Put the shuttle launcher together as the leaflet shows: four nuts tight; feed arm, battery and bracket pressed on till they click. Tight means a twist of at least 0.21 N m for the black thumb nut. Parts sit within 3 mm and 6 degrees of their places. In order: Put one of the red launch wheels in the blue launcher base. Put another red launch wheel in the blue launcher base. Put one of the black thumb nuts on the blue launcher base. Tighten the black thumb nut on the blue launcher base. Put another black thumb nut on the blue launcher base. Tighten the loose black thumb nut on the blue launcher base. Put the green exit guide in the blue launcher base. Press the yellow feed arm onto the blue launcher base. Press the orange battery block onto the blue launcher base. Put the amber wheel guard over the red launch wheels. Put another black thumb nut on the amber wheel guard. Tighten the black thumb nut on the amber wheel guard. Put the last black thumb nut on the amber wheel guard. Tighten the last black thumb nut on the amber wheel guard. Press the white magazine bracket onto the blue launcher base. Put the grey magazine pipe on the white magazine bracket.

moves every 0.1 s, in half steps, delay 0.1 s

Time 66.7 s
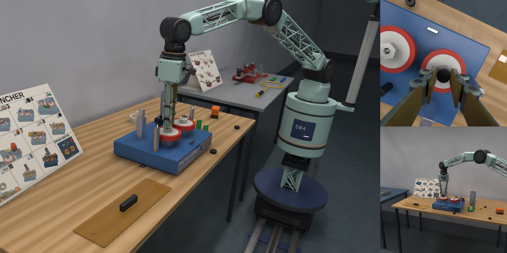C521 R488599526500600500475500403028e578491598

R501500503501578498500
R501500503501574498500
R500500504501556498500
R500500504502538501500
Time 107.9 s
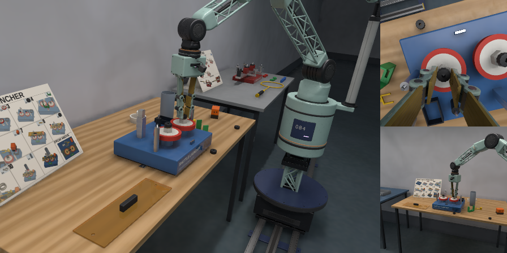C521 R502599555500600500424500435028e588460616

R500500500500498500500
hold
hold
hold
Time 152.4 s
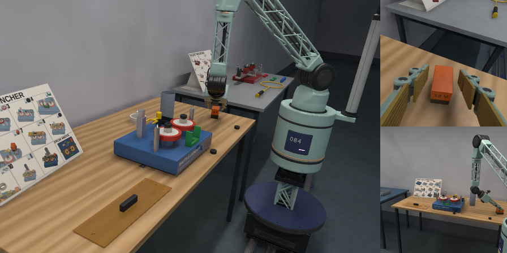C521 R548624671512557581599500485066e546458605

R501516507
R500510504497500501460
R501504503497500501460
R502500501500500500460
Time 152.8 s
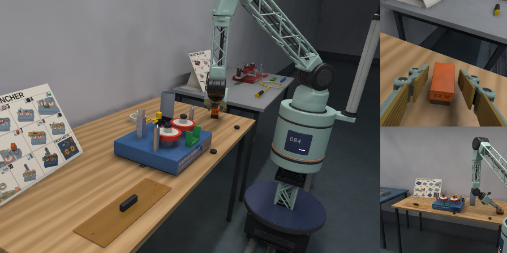C521 R549628673512557581599500485066e543461606

R500498500500500500460
R500498500500500500460
R500500500500500500490
R500500500500500500490
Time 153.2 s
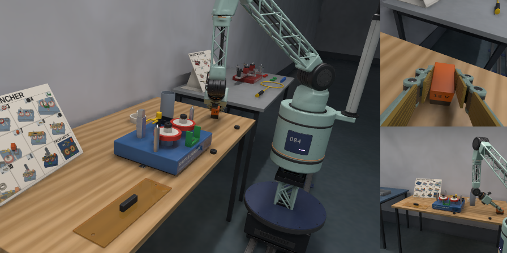C521 R549627673512558581599500485043e543461606

R500498500500500500490
hold
hold
hold
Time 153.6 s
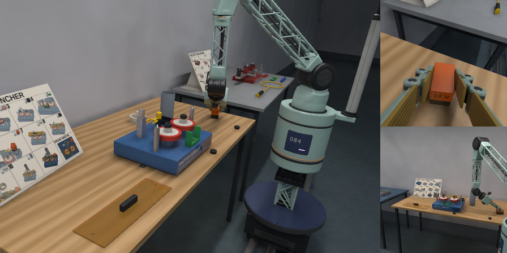C521 R549628673512558581599500485043e543461606

hold
R500490500
R499480497
R492464489500496500500
R484452478500492500500
R472438461500486500500
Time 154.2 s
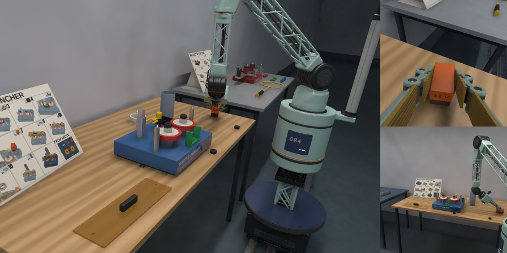C521 R548624673511558581599500486043e547457606

R460430446502478501500
R445428427502470501500
R435430416503464499500
R429432406503462499500
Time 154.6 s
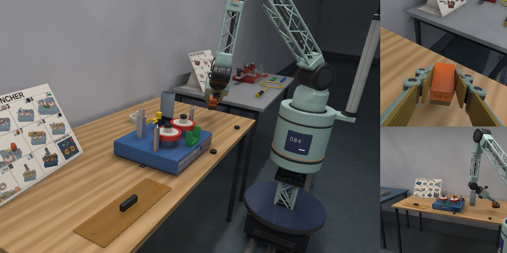C521 R540610662499558581600500501043e561444600

R427436405502460501500
R427434405501460503500
R425434404501458503500
R424434401501458503500
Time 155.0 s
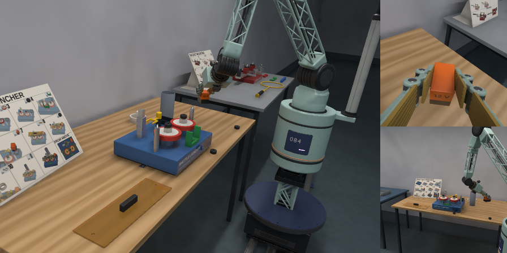C521 R525596642477558578596499528043e576435592

R424436401499458502500
R426442402499458502500
R424452401499458502500
R422470400499456502500
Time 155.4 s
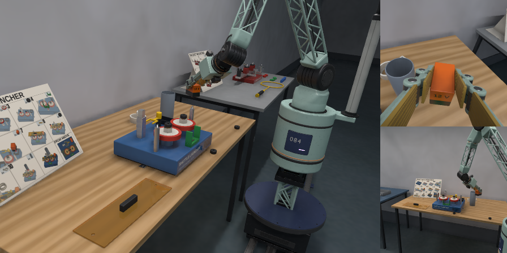C521 R510583622456558569584499554043e589427590

R422490400499456502500
R428520403498456504500
R432546408498460504500
R439568420499464502500
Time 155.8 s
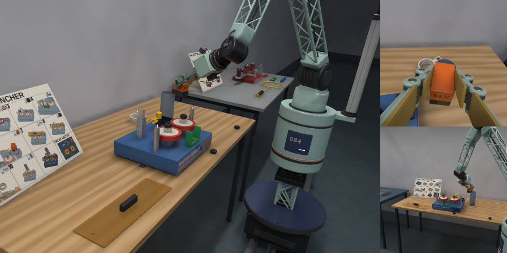C521 R494580601439558554565499576043e591427587

R448578434497468501500
R463576450497474501500
R475564465497482501500
R486544479496488498500
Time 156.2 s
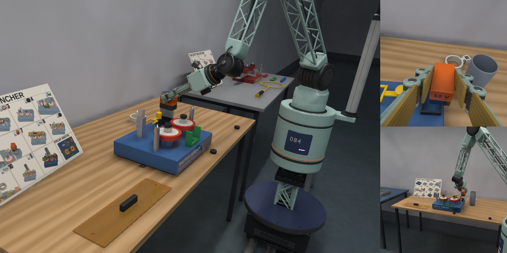C521 R483595587428557540548499588043e580437578

R493528492
R500514500
hold
R501500503500500500500
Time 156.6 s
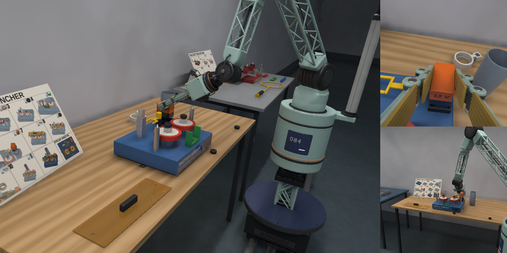C521 R481601584426557536543500590043e576442576

hold
hold
R500504500
R499508502
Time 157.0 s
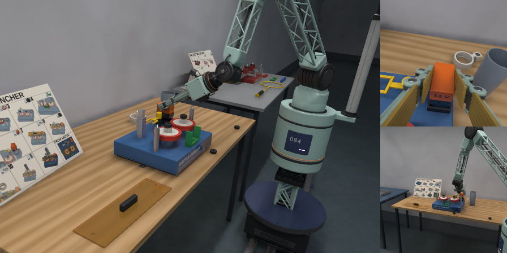C521 R481602584426558536543500590043e576442577

R499512502
R501512503
R502510501
R500510500
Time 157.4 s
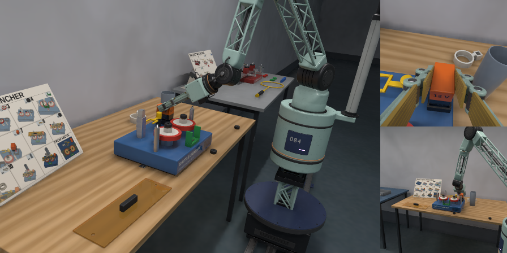C521 R481604585426557536543500590043e574443576

R501512498
R500512500
R500510500
R500510500
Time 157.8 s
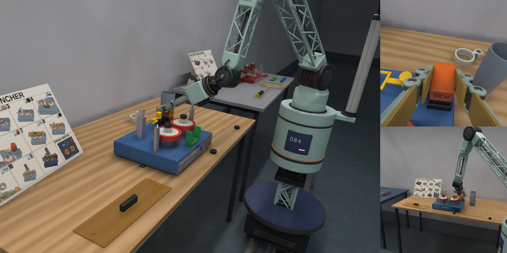C521 R481606584426557536543500590043e573445574

R500510500
R502510501
R502510501
R500512500
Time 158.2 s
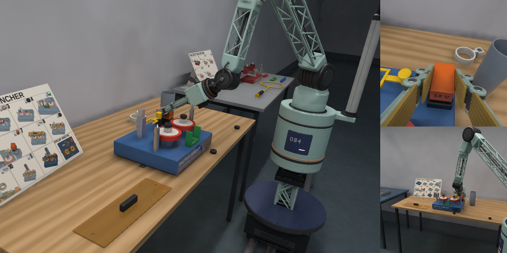C521 R481609585426558536543500590043e571447574

R500512500502500501500
R500512500
R500518500
R500522500
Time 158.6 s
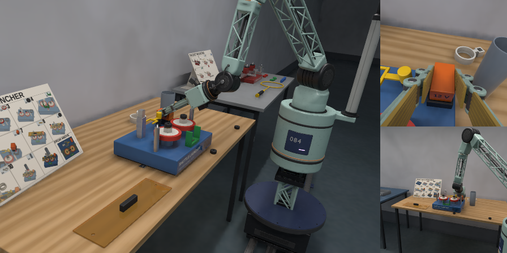C521 R481610584426556536543500590043e570449572

R499524502
R500500500
hold
hold
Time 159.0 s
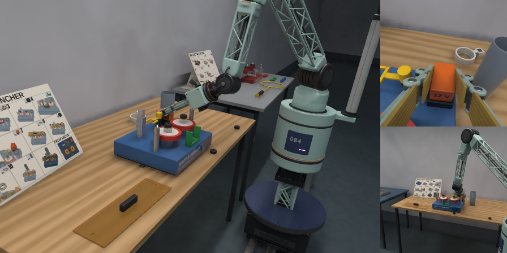C521 R481610584425555536543500590043e570450571

hold
R500500500
hold
hold
R499498502
R499496502
hold
hold
R500498500500500500500
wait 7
R500500500500500500517
hold
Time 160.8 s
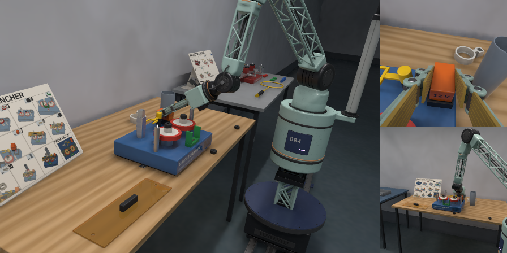C521 R481610584426556536544500590043e570449572

hold
hold
hold
hold
R500490500
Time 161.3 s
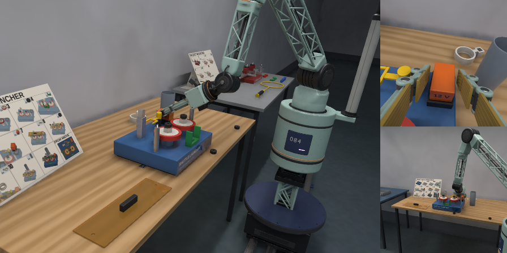C521 R481610584426556536544500590060e570449572

R499478502498500499500
R501460503
R499446502
R500428496
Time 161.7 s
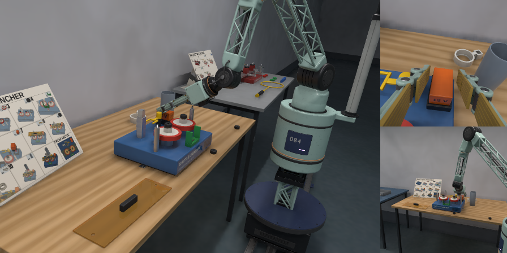C521 R481605585426557536544500590060e573445574

R499420488
R500426469
R497440447501500498532
R494460419
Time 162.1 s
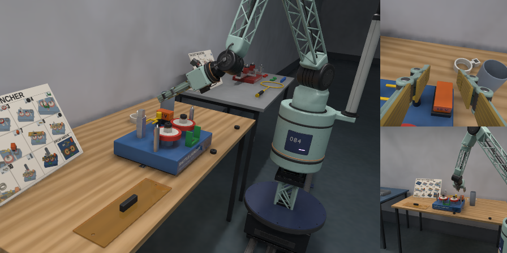C521 R481589580426557536543500590060e583435580

R494476396
R493492376
R495498368
R494502365499500502500
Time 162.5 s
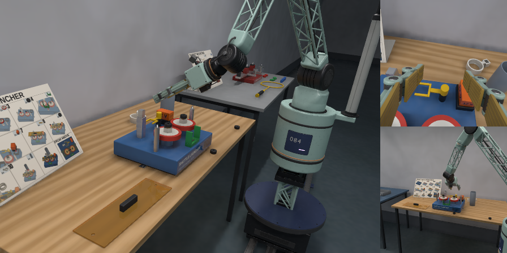C521 R480584558427558537544499590092e589435571

R494502365
R492500364
R492500364
R492500364
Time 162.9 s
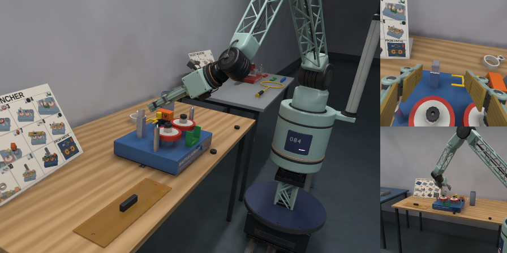C521 R479585529428558538545499589092e591444556

R492500364
R492504364
R493510367496498503500
R492522373
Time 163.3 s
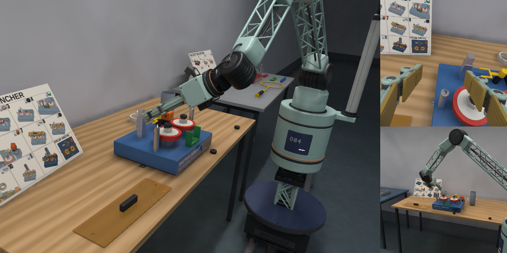C521 R478585505428558538546498589092e592455541

R491536377
R491552381
R491564384
R494574387
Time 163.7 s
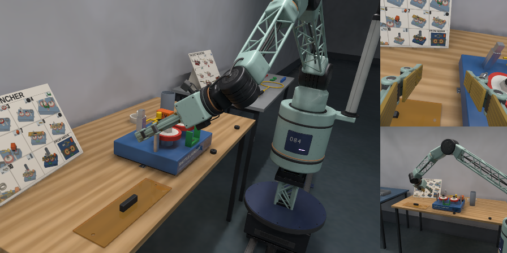C521 R477594475429559538547499588092e591473525

R492580391
R492578395
R491574402
R492562413
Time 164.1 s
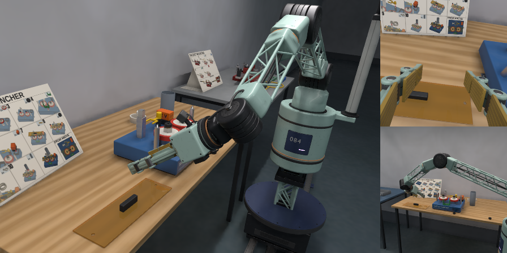C521 R476609453429559539547498588092e589499510

R491552428
R491536451497496505500
R493524470
R494510486
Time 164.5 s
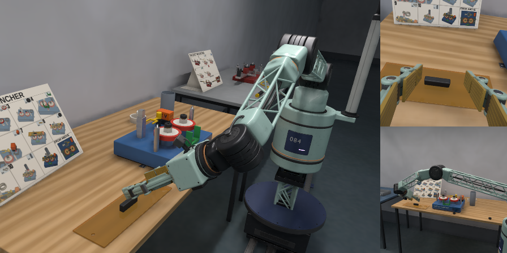C521 R475619439429559538547499588092e589522502

R496504496
hold
hold
hold
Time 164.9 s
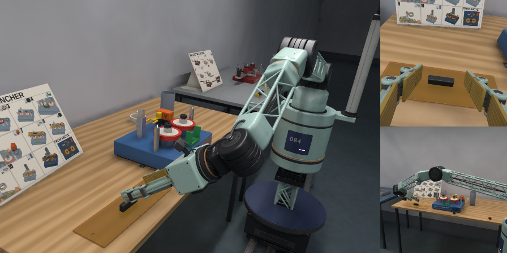C521 R475620438427558537545500589092e590525501

hold
R496506503
R492514503
R486526506
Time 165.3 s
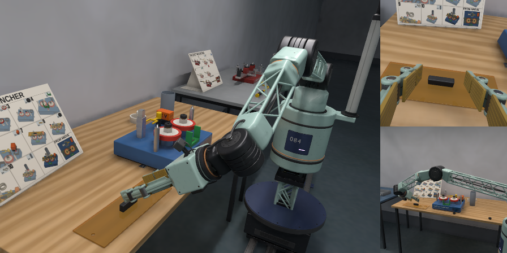C521 R474621438427558537545500589092e590524501

R480534508
R475540510502500501500
R475542510
R480538508
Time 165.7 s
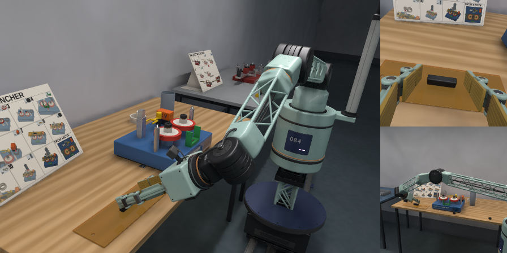C521 R471627439428558537546500589092e587531501

R486526506
R492518503
R495510502499500502460
R500504500500500500460
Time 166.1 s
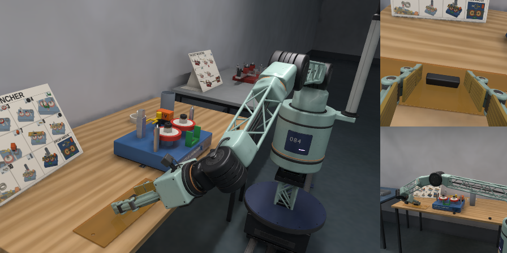C521 R467633441427558538546500589092e585536502

R500502500500500500460
R500500500500498500460
R500500500500498500460
R500500500500500500490
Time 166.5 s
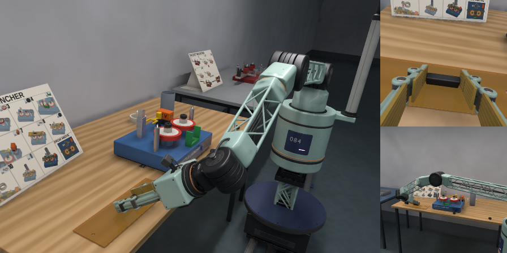C521 R467633441427557537545500589069e585537502

R500500500500500500490
R500500500500500500490
hold
hold
hold
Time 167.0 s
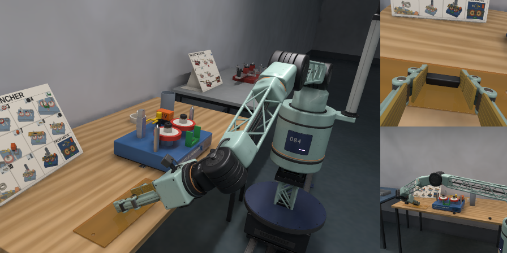C521 R467633441427557537546500589069e585536502

hold
R500492500
R500480500
R501460503
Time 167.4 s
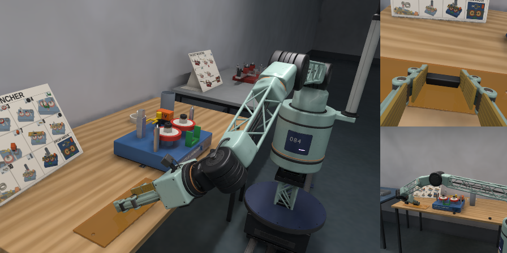C521 R467633441427557538546500589069e585536502

R503440508
R506416519
R507398526
R512384535499502497500
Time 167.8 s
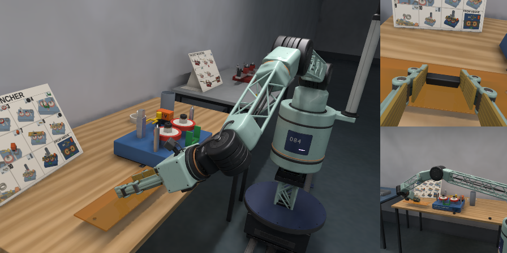C521 R468619444426556537544500590069e586524504

R512380542
R514380547
R516388553
R517404564
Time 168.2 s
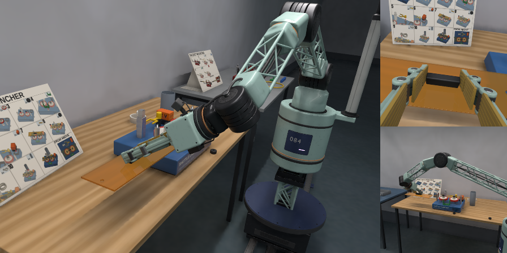C521 R471595452426557535544501590069e589498511

R521422578
R525448593
R531466607
R532484619502502496500
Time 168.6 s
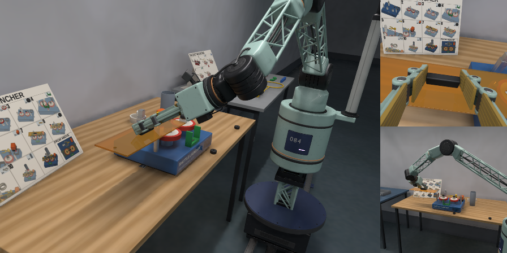C521 R476581469426557535543502590069e593475523

R535494625
R536500628
R536500628
R536500628
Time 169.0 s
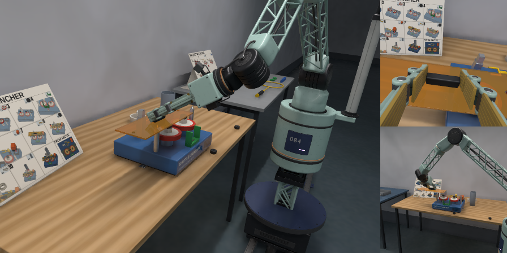C521 R483580495425557533542502591069e597455537

R535500627
R535500627504504497500
R534502624
R530508609
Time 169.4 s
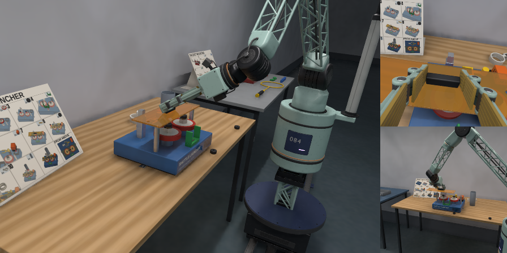C521 R491580521425557533541502591069e600442550

R523516592
R518522567
R512524547
R506520523
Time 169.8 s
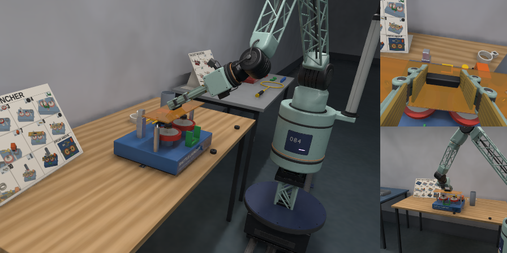C521 R496584538425557534542501591069e600436559

R503516508501502498500
hold
hold
hold
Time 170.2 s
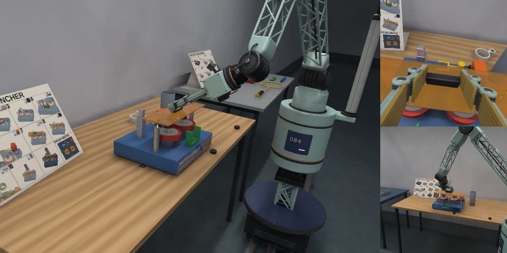C521 R496586540426558535543500590069e599437558

R500500500
R498504499
R498508499
R501510498
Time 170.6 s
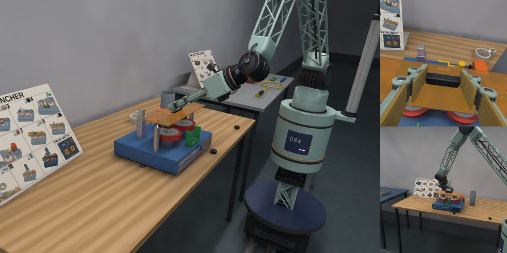C521 R496587540426558535543500590069e599437558

R501510498
R500510500
R500512500
R500510500
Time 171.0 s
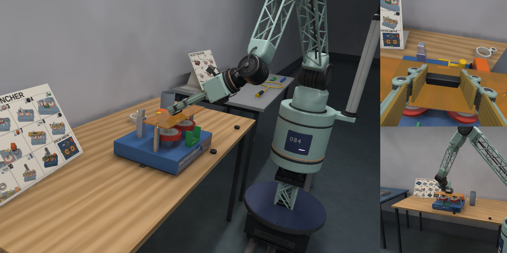C521 R496590540426558535543500590069e598439556

R500510500
R502512501
R502512501
R500510500
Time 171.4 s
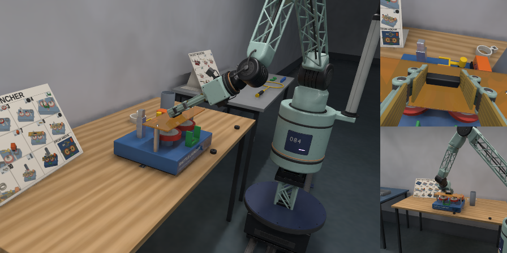C521 R496592540426558535543500590069e597441555

R500500500
hold
R500500500500500500500
hold
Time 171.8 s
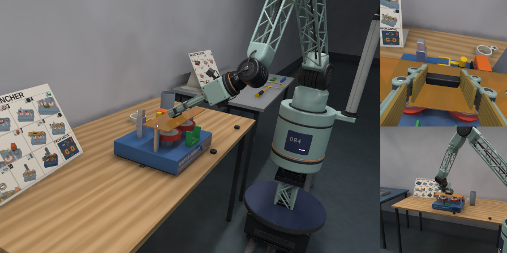C521 R496592540426558535543500590069e596441555

hold
hold
hold
hold
